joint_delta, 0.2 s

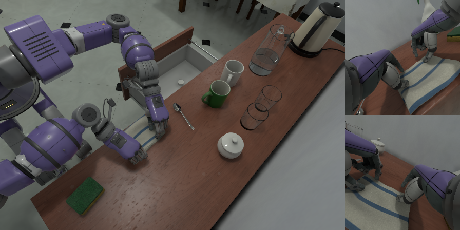R joints 124 -8 -94 94 -145 82 -76, 507 238 864, 22 24 -94, 96 11 25, 16, tips 15 26 124, 15 69 125, 7 44 74, -10 40 66. L joints -6 74 43 123 84 -42 10, 478 331 863, 22 -26 -94, -93 21 -28, 16, tips 15 -25 124, 15 -70 126, 6 -43 74, -10 -40 66. Torso joints 281. Camera 728 101 1545, -32 41 -85, 70 71 8

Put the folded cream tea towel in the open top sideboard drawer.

R501483496517499516510507t500493501i499501500m500500499r500500499 L497456527498553463414505t498506501i499500500m500500500r500500500
